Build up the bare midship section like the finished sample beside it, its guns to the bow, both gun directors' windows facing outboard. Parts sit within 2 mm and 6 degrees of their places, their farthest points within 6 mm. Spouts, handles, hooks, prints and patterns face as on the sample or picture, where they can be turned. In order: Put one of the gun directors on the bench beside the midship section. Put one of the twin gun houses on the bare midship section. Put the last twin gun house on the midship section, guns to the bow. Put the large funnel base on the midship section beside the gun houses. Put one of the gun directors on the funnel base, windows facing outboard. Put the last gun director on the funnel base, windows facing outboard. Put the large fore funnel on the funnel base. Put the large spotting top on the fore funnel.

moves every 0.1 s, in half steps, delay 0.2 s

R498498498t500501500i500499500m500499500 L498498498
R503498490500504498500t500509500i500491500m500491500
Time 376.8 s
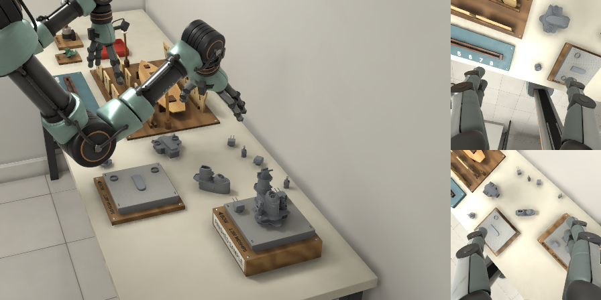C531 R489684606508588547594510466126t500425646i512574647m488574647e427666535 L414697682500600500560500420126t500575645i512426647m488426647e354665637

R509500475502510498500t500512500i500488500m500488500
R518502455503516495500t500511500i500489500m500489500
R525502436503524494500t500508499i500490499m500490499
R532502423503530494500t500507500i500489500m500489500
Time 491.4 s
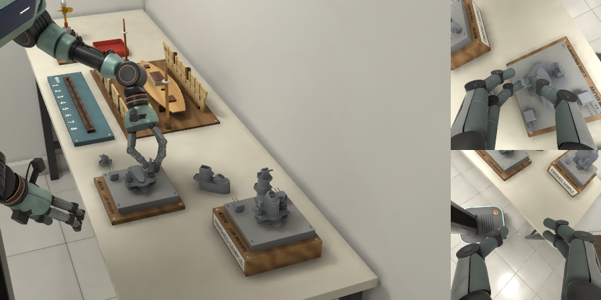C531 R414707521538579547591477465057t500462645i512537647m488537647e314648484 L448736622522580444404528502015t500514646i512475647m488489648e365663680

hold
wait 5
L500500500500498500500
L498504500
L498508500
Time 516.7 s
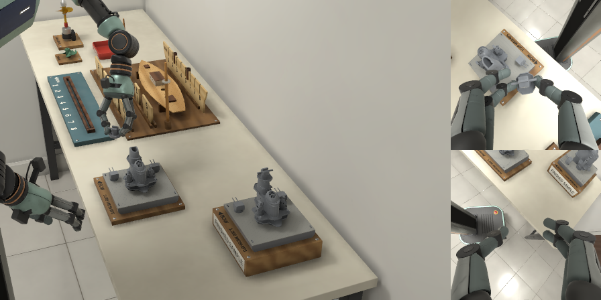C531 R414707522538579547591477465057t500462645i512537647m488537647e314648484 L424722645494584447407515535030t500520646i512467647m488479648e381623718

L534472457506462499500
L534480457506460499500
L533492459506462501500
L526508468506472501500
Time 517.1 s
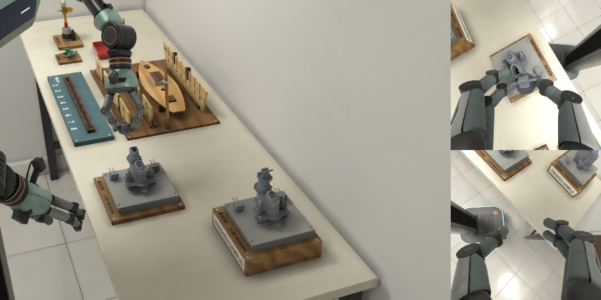C531 R414707522538579547591477465057t500462645i512537647m488537647e314648484 L432715635509586450401515508030t500520646i512467647m488479648e375631714

L517520477504480499500
L509526489502490500500
L502526498
L500524500
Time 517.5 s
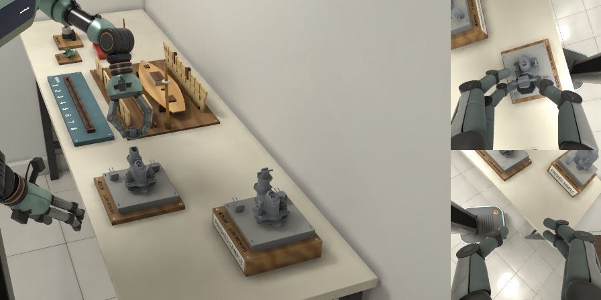C531 R414707521538579547591477465057t500462645i512537647m488537647e314648484 L437717629518588456402515489030t500520646i512467647m488479648e363648699

L498518500
L498510500
hold
hold
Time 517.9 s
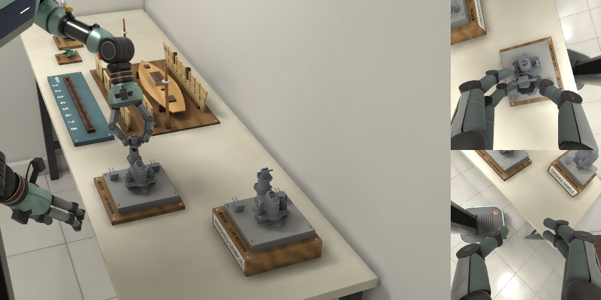C531 R414707522538579547591477465057t500462645i512537647m488537647e314648484 L437722629518588456402514489030t500520646i512467647m488479648e361651694

L500498500
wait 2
L500500500498500498500
L500506500495500495500
L498508500495500495500
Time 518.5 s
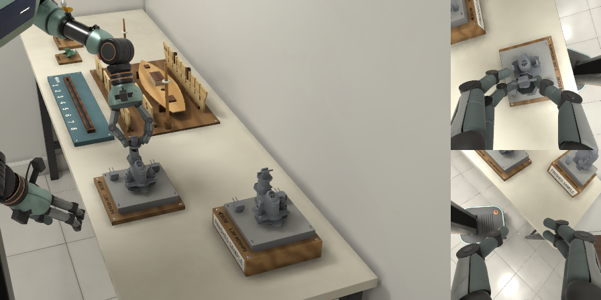C531 R414707521538579547591477465057t500462645i512537647m488537647e314648484 L437722629518588456402515489030t500520646i512467647m488479648e361651695

L498508500
L500504498
L501500496
L503500494498498498500
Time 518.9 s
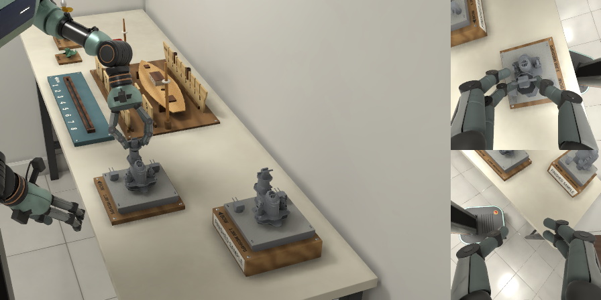C531 R414707521538579547591477465057t500462645i512537647m488537647e314648484 L437724629520586454402517488030t500520646i512467647m488479648e360651694

L503500495494498497500
L500502500487500496500
L497504505477502491500
L495506509476500489500
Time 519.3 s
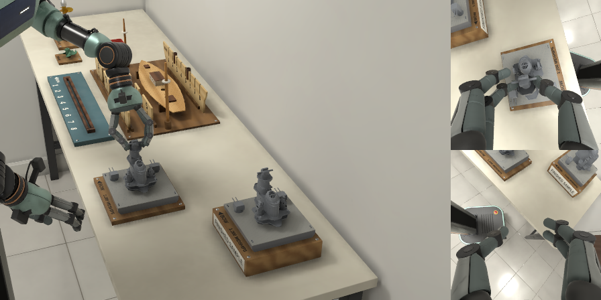C531 R414707521538579547591477465057t500462645i512537647m488537647e314648484 L438724628522584451402518487030t500520646i512467647m488479648e359650695

L495508511483500492500
L497508508489500495500
hold
hold
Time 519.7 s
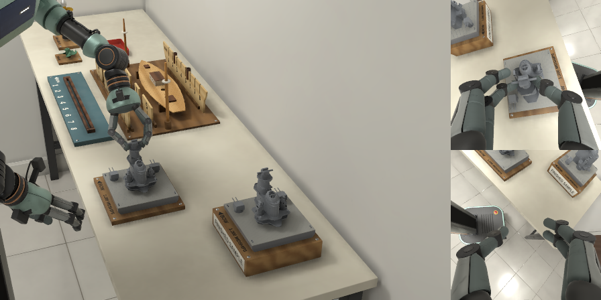C531 R414707522538579547591477465057t500462645i512537647m488537647e314648484 L437725629526575439404522485030t500520646i512467647m488479648e360645700

hold
hold
hold
L498502502502500502500
L499502504
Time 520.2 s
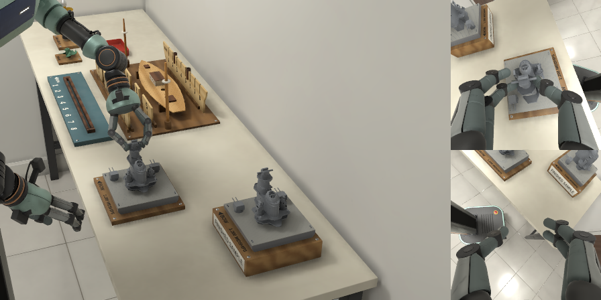C531 R414707521538579547591477465057t500462645i512537647m488537647e314648484 L437725629527574438404522484030t500520646i512467647m488479648e360645700

hold
L499504504
L498506502
L498508502
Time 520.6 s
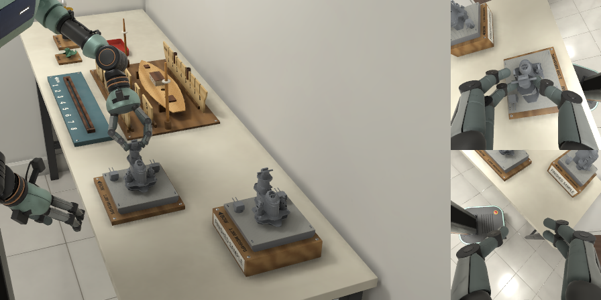C531 R414707521538579547591477465057t500462645i512537647m488537647e314648484 L437725630527574439404522484030t500520646i512467647m488479648e360645700

L500508502
L500510500
Lt500501500m500504499
L500498500500500500500m500508497
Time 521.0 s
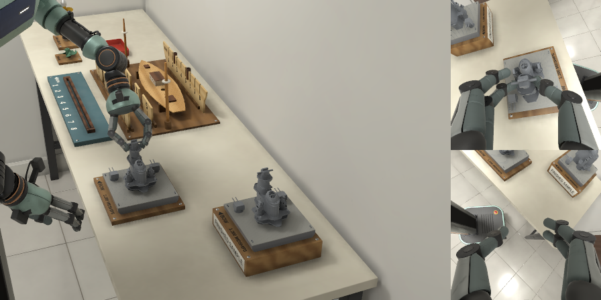C531 R414707521538579547591477465057t500462645i512537647m488537647e314648484 L437726630527574439404522484030t500520646i512467647m488479648e360646699

Lt500502499m500511496
Lt500500499m500514495
Lt500497498m500515494
L498500500t500493498m500516495
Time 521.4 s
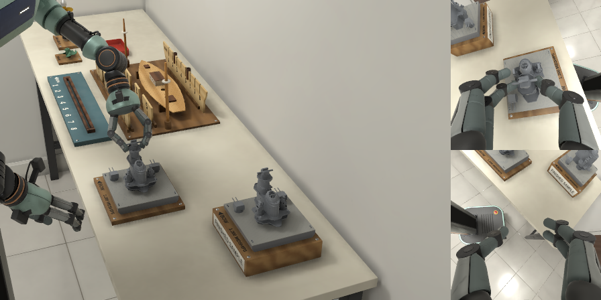C531 R414707521538579547591477465057t500462645i512537647m488537647e314648484 L437726630527574439404522484033t500524646i512467647m488480647e360645699

hold
Lt500505500m500493500
Lt500517500m500491499
Lt500518500m500493498
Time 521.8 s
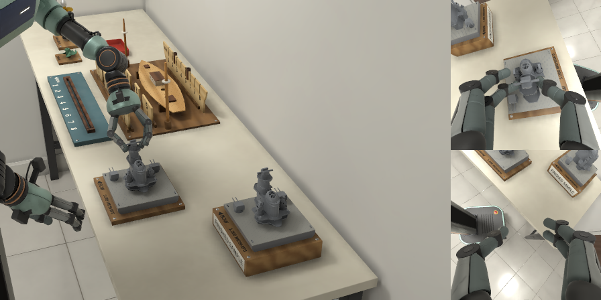C531 R414707521538579547591477465057t500462645i512537647m488537647e314648484 L437726630527574439404522484033t500524645i512467647m488482646e360645699

Lt500516499m500491499
Lt500503500m500495501
Lt500497500m500497502
hold
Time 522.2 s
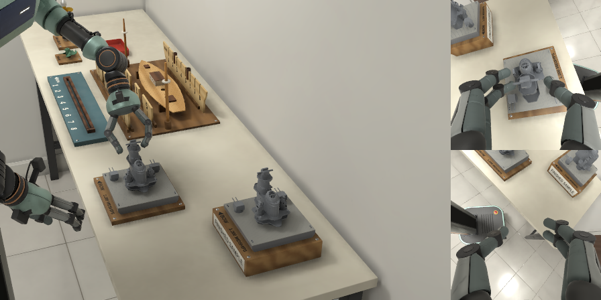C531 R414707521538579547591477465057t500462645i512537647m488537647e314648484 L437726630527574439404522484055t500542645i512467647m488473645e360645699

Lm500501501
Lt500498500
hold
hold
Lt500495500m500505500
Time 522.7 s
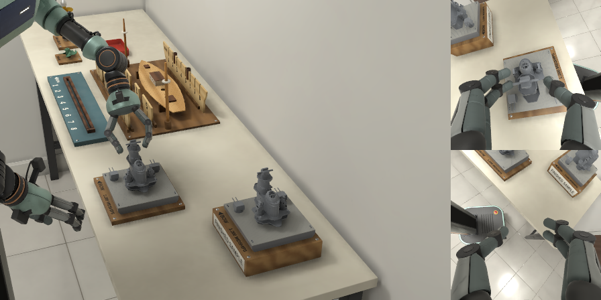C531 R414707521538579547591477465057t500462645i512537647m488537647e314648484 L437726630527574439404522484051t500537646i512467647m488472647e360645699

Lt500484500m500510500
Lt500484500
hold
hold
Lt500493499m500505499
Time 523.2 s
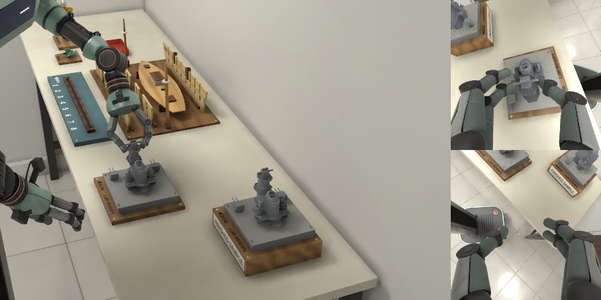C531 R414707521538579547591477465057t500462645i512537647m488537647e314648484 L437726630527574439404522484034t500524646i512467647m488479647e360645699

Lt500491498m500508498
Lt500489497m500510497
Lt500488496m500513496
Lt500487496m500515495
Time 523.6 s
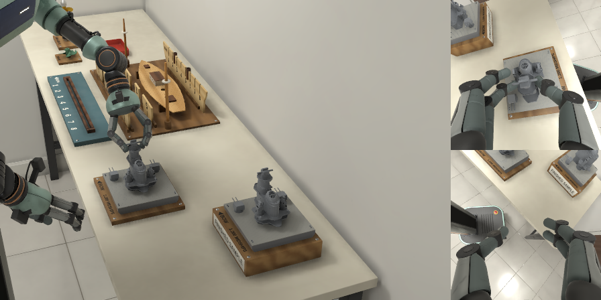C531 R414707521538579547591477465057t500462645i512537647m488537647e314648484 L437726630527574439404522484032t500522646i512467647m488479647e360645699

Lt500487496m500516495
hold
hold
L500502500
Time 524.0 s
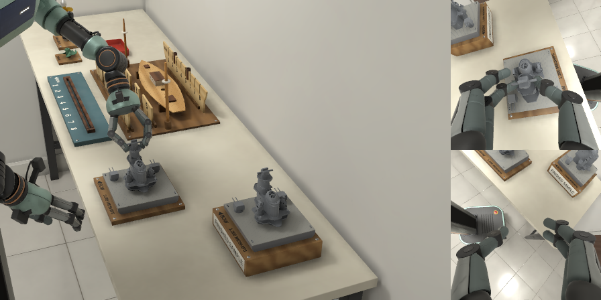C531 R414707521538579547591477465057t500462645i512537647m488537647e314648484 L437726630527574439404522484030t500520646i512467647m488479647e360645699

hold
L500504500
hold
L500506500500500502500
L500500500
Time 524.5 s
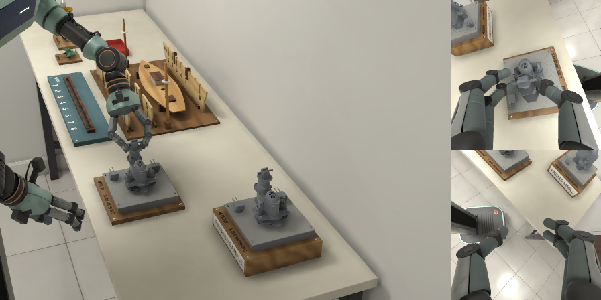C531 R414707521538579547591477465057t500462645i512537647m488537647e314648484 L437726630527574439404522484030t500520646i512467647m488479647e359646699

L500498500500500500500t500501500m500507498
Lm500510497
Lt500501499m500513496
Lm500515495
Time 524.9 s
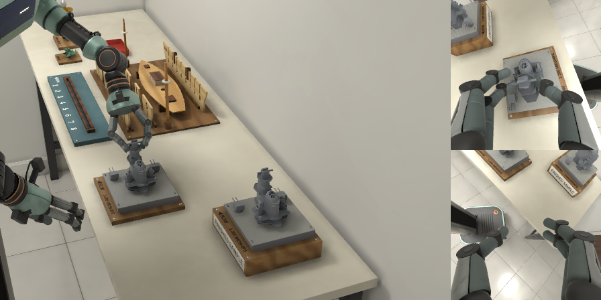C531 R414707521538579547591477465057t500462645i512537647m488537647e314648484 L437726630527574439404522484032t500522646i512467647m488478648e360646699

Lt500495498m500516494
Lt500492497m500516494
Lt500499500m500498500
Lt500514499m500489500
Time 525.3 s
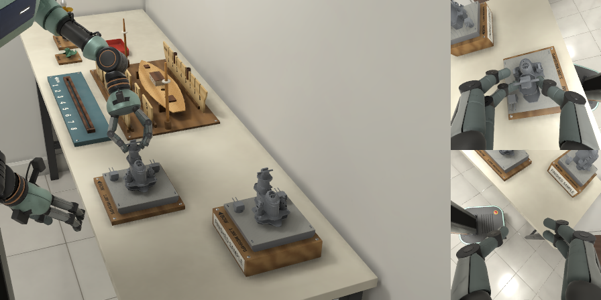C531 R414707521538579547591477465057t500462645i512537647m488537647e314648484 L437726630527574439404522484033t500525646i512467647m488482646e360646699

Lt500517500
Lt500517499m500490499
Lt500503500m500490500
Lt500495500m500494500
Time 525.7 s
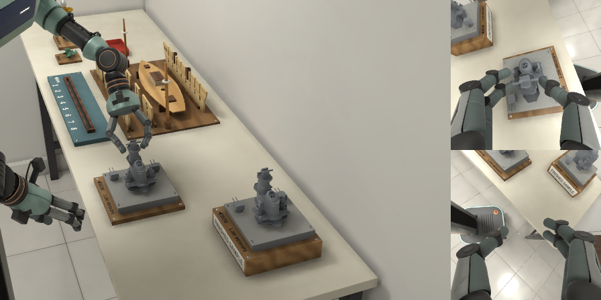C531 R414707521538579547591477465057t500462645i512537647m488537647e314648484 L437726630527574439404521484049t500537645i512467647m488473646e359646699

Lt500492500m500497500
Lt500494500
hold
hold
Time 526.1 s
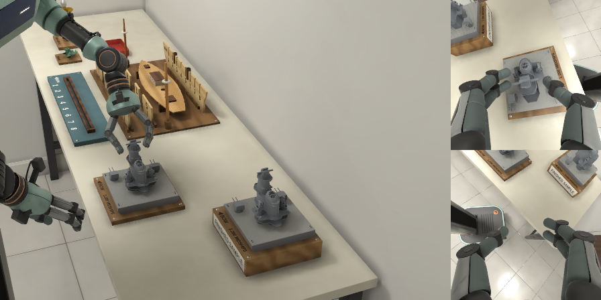C531 R414707521538579547591477465057t500462645i512537647m488537647e314648484 L437726630527574439404522484051t500535645i512467647m488467646e359646699

hold
L503502494504502501500t500495500i500505500m500504501
L508504485506502501500t500488500i500512500m500511501
L509504479506504501500i500512500m500511500
L507506479506504501500t500488500i500512500m500512500
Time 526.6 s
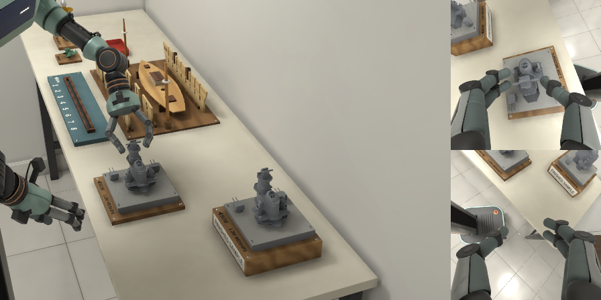C531 R414707522538579547591477465057t500462645i512537647m488537647e314648484 L437727629526576440403521485045t500531645i512469647m488468646e359648696

L507506479506504501500t500499499i500501499m500501499
L509506481506504501500t500493497i500504498m500504498
L509506481506504501500t500481492i500515495m500515495
L507506481504504501500t500474489i500521493m500521493
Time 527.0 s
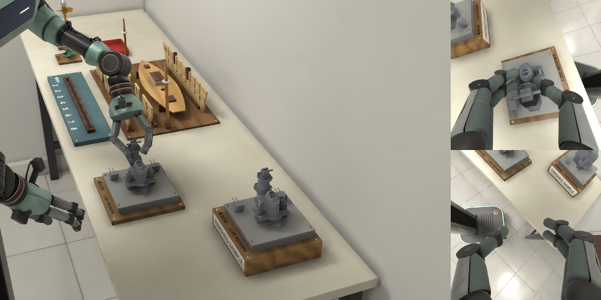C531 R414707521538579547591477465057t500462645i512537647m488537647e314648484 L439728624524578443403521489024t500521645i512480646m488479646e358655688

L507504481504504499500t500503503i500499502m500499502
L508504483504504499500t500509505i500495503m500495503
Lt500514507i500492504m500492504
L500500498502500502500
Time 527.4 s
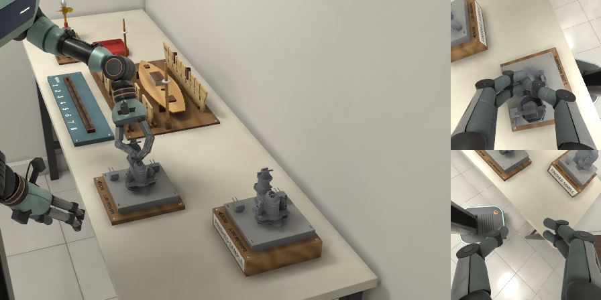C531 R414707521538579547591477465057t500462645i512537647m488537647e314648484 L441729620522581445403521493000t500506641i512491644m488490644e358660681

Lm500500501
hold
hold
L498502502
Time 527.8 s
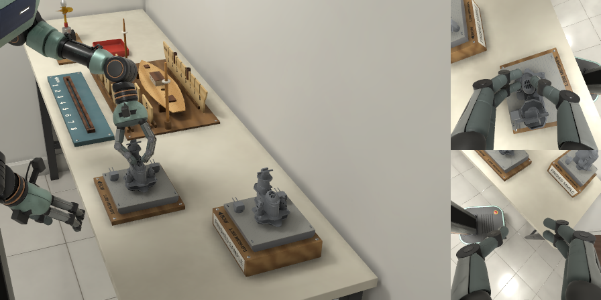C531 R414707521538579547591477465057t500462645i512537647m488537647e314648484 L441730619521581446402521493014t500516645i512485646m488485647e358661679

L496506503
L496508503
L498506502
L500506502
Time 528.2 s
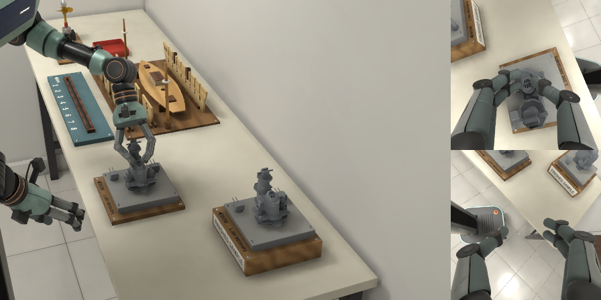C531 R414707521538579547591477465057t500462645i512537647m488537647e314648484 L441731619521581446402521493014t500516645i512485646m488485647e358661679

L500506500
L500506500
hold
L500506502
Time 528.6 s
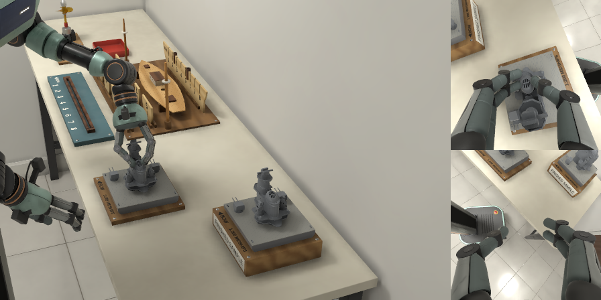C531 R414707521538579547591477465057t500462645i512537647m488537647e314648484 L441732619521581446402521493015t500517645i512485646m488484647e358661679

hold
L498508502t500499500
L498508502500500500500
L498508502
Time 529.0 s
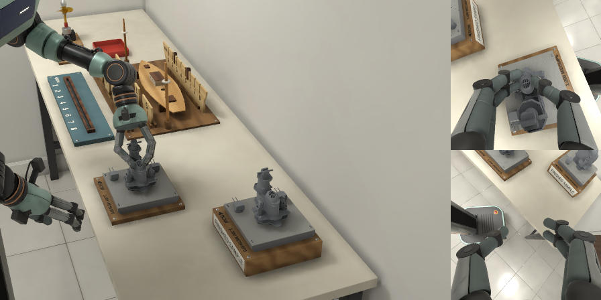C531 R414707521538579547591477465057t500462645i512537647m488537647e314648484 L441733619521581446402521493015t500517645i512485646m488484647e358661678

L500510502m500503499
L500510502
Lt500498500
Lm500505499
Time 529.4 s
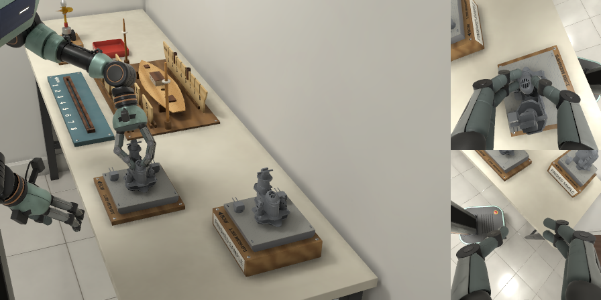C531 R414707521538579547591477465057t500462645i512537647m488537647e314648484 L441733619521581446403521493016t500517646i512485646m488482647e358661678

hold
Lm500506499
Lt500505500i500493500m500499499
L500504502t500506500m500498499
L500502502t500507500m500497499
L500498502t500506499m500497499
L498494500m500498500
L498490500t500501499i500499500
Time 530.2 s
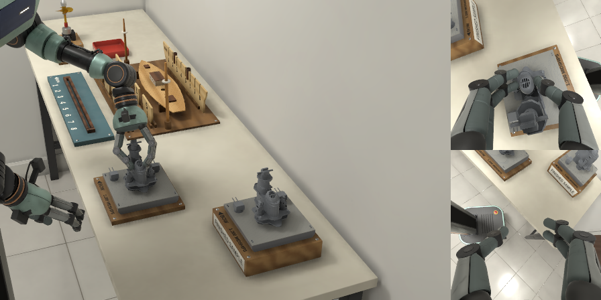C531 R414707521538579547591477465057t500462645i512537647m488537647e314648484 L441734619521581446402521493026t500523646i512479646m488480646e358661678

L498484500t500499500m500499501
L500478500t500498501
L500472500
L500466500
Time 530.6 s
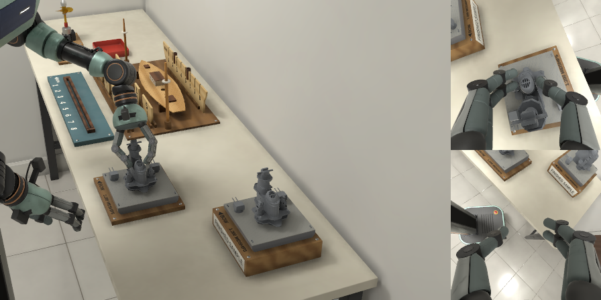C531 R414707521538579547591477465057t500462645i512537647m488537647e314648484 L441731619521581446402521493029t500525645i512478646m488478646e358660680

L500466500
L498466502
L498470500
L500478500
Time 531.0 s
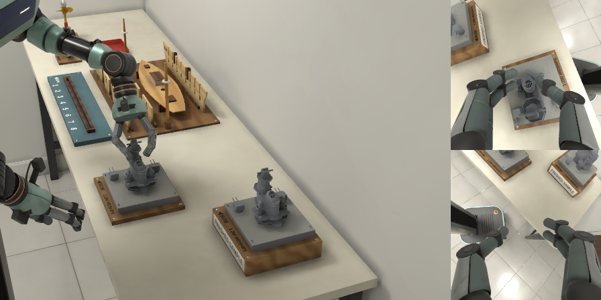C531 R414707521538579547591477465057t500462645i512537647m488537647e314648484 L441724619521581446402521493028t500523646i512478646m488478647e359658684

L500488500
hold
hold
hold
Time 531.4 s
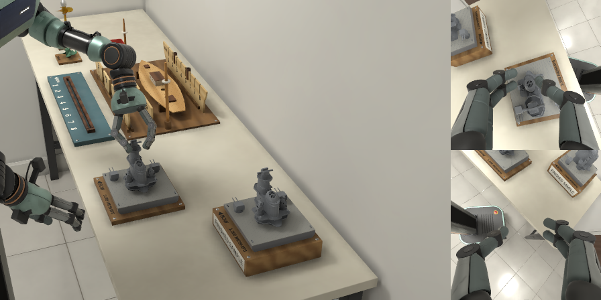C531 R414707521538579547591477465057t500462645i512537647m488537647e314648484 L441720619521581446402521493028t500523646i512478646m488478647e359657686

L488488498t500508500i500492500m500492500
L475476491t500516500i500483500m500483500
L458468486t500524500i500476500m500476500
L441464480t500527500i500472500m500472500
L432470477t500522500i500477500m500477500
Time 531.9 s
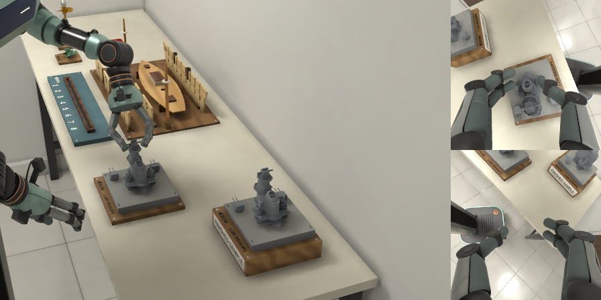C531 R414707521538579547591477465057t500462645i512537647m488537647e314648484 L437717618521581446402521493047t500533646i512469647m488469647e355654687

L432478475t500514499
L445484479
L464490487
L483494494
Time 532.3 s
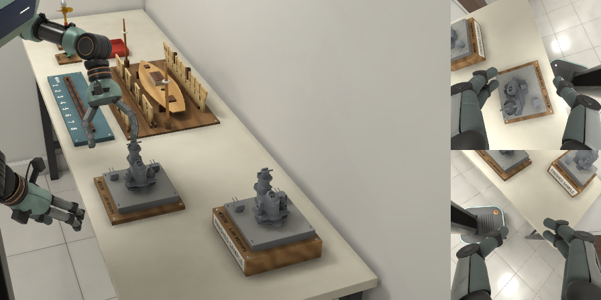C531 R414707521538579547591477465057t500462645i512537647m488537647e314648484 L423711613521581446403521493097t500558646i512443647m488443647e340649679

L496498501
hold
hold
hold
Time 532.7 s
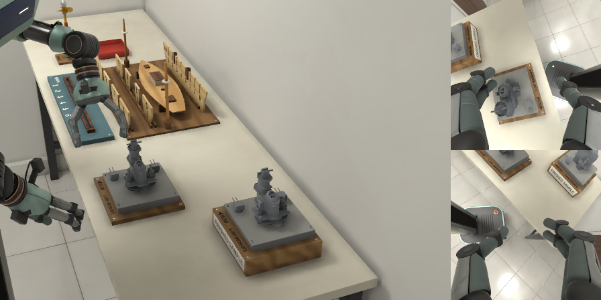C531 R414707521538579547591477465057t500462645i512537647m488537647e314648484 L420710612521581446402521493100t500559645i512442647m488442647e337648677

hold
hold
hold
hold
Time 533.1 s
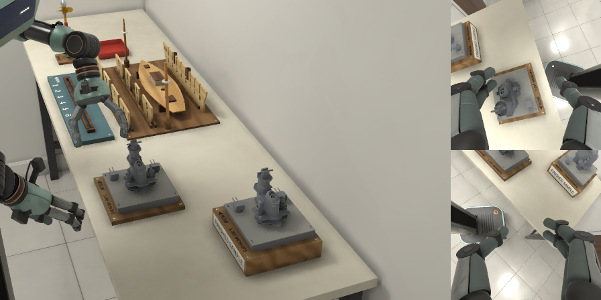C531 R414707521538579547591477465057t500462645i512537647m488537647e314648484 L420710612521581446402521493100t500559645i512442647m488442647e337648677

hold
hold
hold
hold
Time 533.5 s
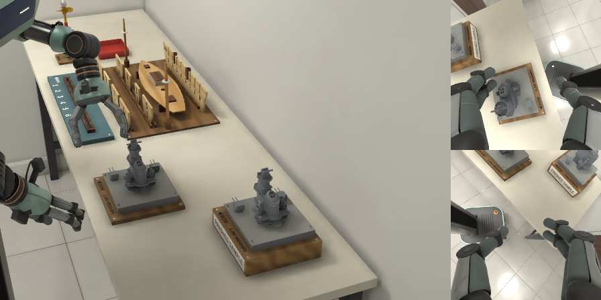C531 R414707521538579547591477465057t500462645i512537647m488537647e314648484 L420710612521581446402521493100t500559645i512442647m488442647e337648677

hold
hold
hold
hold
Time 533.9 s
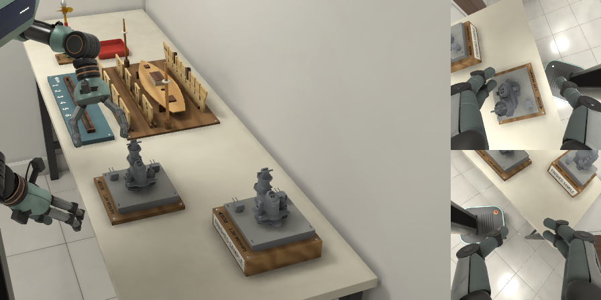C531 R414707521538579547591477465057t500462645i512537647m488537647e314648484 L420710612521581446402521493100t500559645i512442647m488442647e337648677

done
